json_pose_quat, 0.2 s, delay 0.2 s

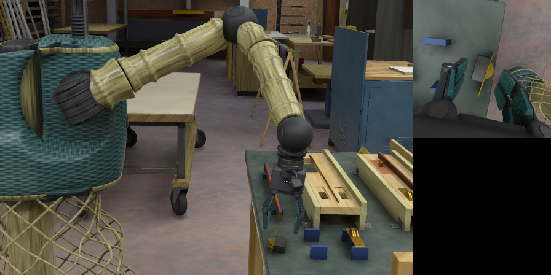R 590 -585 72, -9 1 -100, -94 32 9, 62. Base. Camera 228 -1883 619, 12 96 -24, 99 -12 2
{"arm": {"position": [0.590, -0.585, 0.072], "rotation": [0.033, 0.582, -0.812, -0.033], "gripper": 0.062}, "base": [0.000, 0.000, 0.000]}

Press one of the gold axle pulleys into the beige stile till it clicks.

{"arm": {"position": [0.587, -0.584, 0.066], "rotation": [0.033, 0.580, -0.813, -0.036]}, "base": [0.000, 0.000, 0.001]}
